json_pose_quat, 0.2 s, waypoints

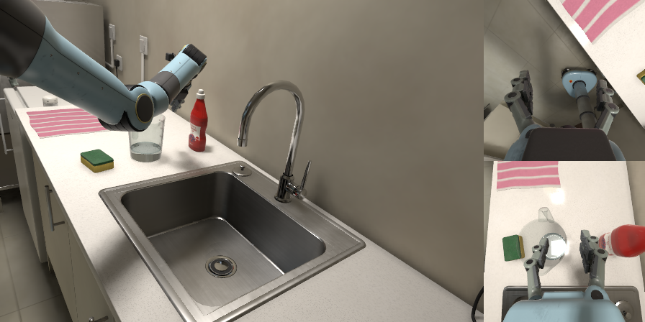R 686 -284 349, 42 48 -77, 71 -71 -5, 57. L 614 241 355, 0 0 -100, 0 -100 0, 104. Camera -368 -638 687, 91 6 -42, 13 -98 13
{"right": {"position": [0.686, -0.284, 0.349], "rotation": [0.153, -0.872, -0.351, -0.304], "gripper": 0.057}, "left": {"position": [0.614, 0.241, 0.355], "rotation": [0.000, -1.000, 0.000, 0.000], "gripper": 0.104}}

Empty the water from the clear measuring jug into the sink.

{"right": {"position": [0.690, -0.283, 0.306], "rotation": [0.152, -0.872, -0.352, -0.305], "gripper": 0.044}}
